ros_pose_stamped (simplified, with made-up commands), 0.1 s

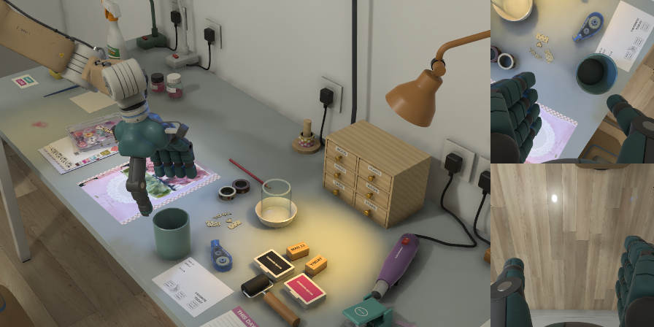R 662 -241 917, 0 0 -100, 0 100 0, 156, tips 0 -96 181, 43 93 184, 14 93 184, -14 93 184, -43 93 184. L 499 486 887, 16 13 -98, 50 -87 -4, 115, tips 0 72 181, 43 -69 184, 14 -69 184, -14 -69 184, -43 -69 184. Camera 1581 -111 1765, -66 51 -56, 62 79 -1
right_pose: {position: {x: 0.6616, y: -0.2411, z: 0.9171}, orientation: {x: 0.000, y: -1.000, z: 0.002, w: 0.001}}
right_gripper: {position: 0.1564}
right_thumb: {thumb_x: 0.0000, thumb_y: -0.0958, thumb_z: 0.1806}
right_index: {index_x: 0.0427, index_y: 0.0929, index_z: 0.1837}
right_middle: {middle_x: 0.0142, middle_y: 0.0929, middle_z: 0.1837}
right_ring: {ring_x: -0.0142, ring_y: 0.0929, ring_z: 0.1837}
right_little: {little_x: -0.0427, little_y: 0.0929, little_z: 0.1837}
left_pose: {position: {x: 0.4994, y: 0.4862, z: 0.8869}, orientation: {x: -0.962, y: -0.253, z: -0.096, w: 0.045}}
left_gripper: {position: 0.1148}
left_thumb: {thumb_x: 0.0000, thumb_y: 0.0720, thumb_z: 0.1807}
left_index: {index_x: 0.0427, index_y: -0.0686, index_z: 0.1839}
left_middle: {middle_x: 0.0142, middle_y: -0.0686, middle_z: 0.1839}
left_ring: {ring_x: -0.0142, ring_y: -0.0686, ring_z: 0.1839}
left_little: {little_x: -0.0427, little_y: -0.0686, little_z: 0.1839}

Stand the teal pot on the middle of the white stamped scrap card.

right_pose: {position: {x: 0.6611, y: -0.2412, z: 0.9174}, orientation: {x: 0.000, y: -1.000, z: 0.001, w: 0.001}}
left_pose: {position: {x: 0.5101, y: 0.4830, z: 0.8869}, orientation: {x: -0.967, y: -0.232, z: -0.096, w: 0.042}}
left_gripper: {position: 0.1153}
left_thumb: {thumb_x: 0.0000, thumb_y: 0.0721, thumb_z: 0.1804}
left_index: {index_x: 0.0427, index_y: -0.0690, index_z: 0.1839}
left_middle: {middle_x: 0.0142, middle_y: -0.0690, middle_z: 0.1839}
left_ring: {ring_x: -0.0142, ring_y: -0.0690, ring_z: 0.1839}
left_little: {little_x: -0.0427, little_y: -0.0690, little_z: 0.1839}
